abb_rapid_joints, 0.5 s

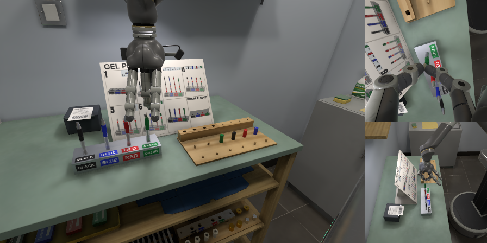R joints 29 43 33 97 -47 56 -140, 641 -52 184, 2 -2 -100, -81 59 -3, 0, tips 0 -16 177, 30 125 157, 0 7 176, -30 125 157. Torso joints 868. Camera 169 194 389, 69 -56 -46, -62 -79 3
MoveAbsJ [29.1,43.3,33.3,96.7,-46.8,56.3,-140.5], vmax, fine, tool0;
g_MoveTo 0.3;
Set_thumb [0.0,-16.3,176.6];
Set_index [30.3,124.6,156.7];
Set_middle [0.0,7.3,176.1];
Set_ring [-30.3,124.5,156.8];
Set_torso [868.0];

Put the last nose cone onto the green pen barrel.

MoveAbsJ [27.9,43.9,33.2,95.9,-46.9,56.5,-139.7], vmax, fine, tool0;
g_MoveTo 0.0;
Set_thumb [0.0,-5.6,172.6];
Set_middle [0.0,-6.9,169.3];
Set_ring [-30.3,125.2,157.4];
